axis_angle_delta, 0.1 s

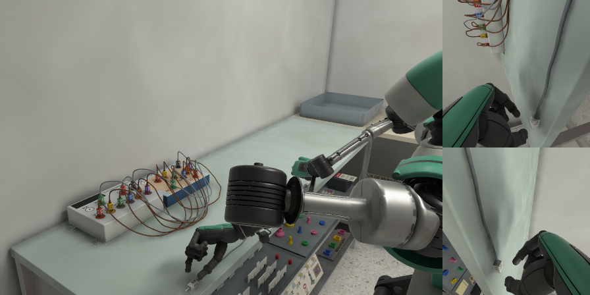R 504 -384 841, -1 -82 -57, 100 -1 0, 11, tips 15 28 124, 15 65 125, 7 43 74, -10 40 66, -21 39 60. L 507 293 840, -1 82 -57, -100 -1 -1, 11, tips 15 -28 124, 15 -65 125, 6 -44 75, -10 -40 67, -21 -39 60. Base. Camera 44 856 1419, 54 -77 -34, -82 -58 2

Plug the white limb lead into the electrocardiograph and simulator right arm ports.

right position: -0.1 0.0 -1.0; rotation: 0.00 0.04 1.00 0.5; gripper: 1.1; thumb: 0.0 0.0 0.0; index: 0.0 0.0 0.0; middle: 0.0 0.0 -0.1; ring: 0.0 0.0 0.0; little: 0.0 0.0 0.0
left position: -0.1 0.1 -1.0; rotation: 0.00 0.02 -1.00 0.5; gripper: 1.1; thumb: 0.0 0.1 0.0; index: 0.0 0.0 0.0; middle: 0.0 0.0 0.0; ring: 0.0 0.0 0.0; little: 0.0 0.0 0.0
base: 0.0 0.0 0.0
